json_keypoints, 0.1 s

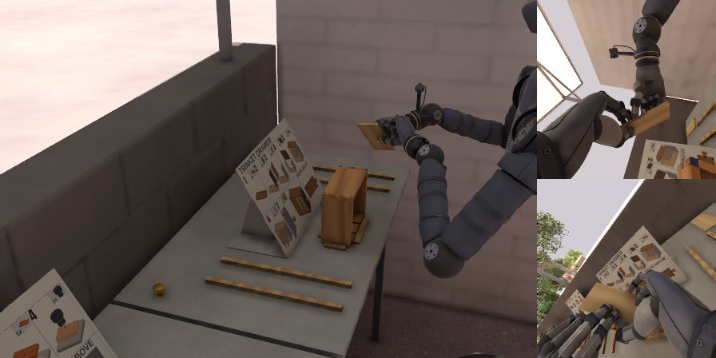R 493 -126 272, 17 98 -11, 97 -19 -17, 38, tips 15 11 116, 15 82 116, 6 44 63, -10 43 57, -21 42 51. L 474 -102 288, 87 -34 -36, 5 78 -62, 3, tips 15 -37 124, 24 -56 125, 7 -55 125, -10 -41 58, -21 -40 53. Base. Camera 204 1506 946, 33 -83 -45, -93 -36 -3
{"right": {"points": [472.4, -243.7, 285.4, 465.4, -120.8, 277.0, 521.2, -131.8, 267.4], "thumb": [14.7, 10.8, 115.6], "index": [15.1, 82.3, 115.9], "middle": [6.0, 44.4, 63.5], "ring": [-10.1, 42.7, 56.6], "little": [-21.4, 41.7, 51.2]}, "left": {"points": [370.1, -61.2, 330.6, 475.0, -93.3, 280.6, 473.7, -111.3, 294.9], "thumb": [15.4, -37.3, 123.9], "index": [23.7, -55.7, 124.6], "middle": [7.1, -55.1, 125.2], "ring": [-9.7, -41.0, 57.9], "little": [-21.2, -39.7, 53.0]}, "base": [0.0, 0.0, 0.000]}

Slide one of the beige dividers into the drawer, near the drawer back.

{"right": {"points": [472.4, -243.6, 285.5, 462.7, -120.2, 277.5, 523.9, -132.2, 267.0], "thumb": [14.7, 6.6, 122.3], "index": [14.5, 87.1, 122.6], "ring": [-10.2, 42.7, 56.3], "little": [-21.0, 41.8, 51.1]}, "left": {"points": [369.9, -61.2, 330.8, 474.7, -94.5, 281.7, 473.6, -110.2, 294.1], "thumb": [17.1, -54.3, 117.3], "index": [21.8, -48.4, 121.5], "middle": [6.0, -46.2, 121.0], "ring": [-9.7, -41.8, 56.2], "little": [-21.2, -40.6, 51.3]}}
